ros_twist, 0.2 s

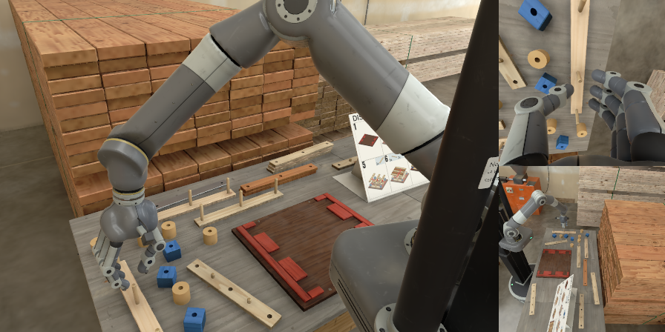R 321 549 118, -5 12 -99, -37 92 13, 28, tips 0 -27 176, 30 25 178, 0 25 178, -30 25 178. Base. Camera -314 426 701, 85 -19 -48, -22 -98 0

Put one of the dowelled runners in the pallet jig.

twist: {linear: {x: 0.001, y: 0.000, z: -0.010}, angular: {x: 0.00, y: 0.00, z: 0.00}}
gripper: {position: 0.028}
thumb: {thumb_x: 0.000, thumb_y: 0.000, thumb_z: 0.000}
index: {index_x: 0.000, index_y: 0.000, index_z: 0.000}
middle: {middle_x: 0.000, middle_y: 0.000, middle_z: 0.000}
ring: {ring_x: 0.000, ring_y: 0.000, ring_z: 0.000}
cmd_vel: {linear: {x: 0.000, y: 0.000}, angular: {z: 0.00}}
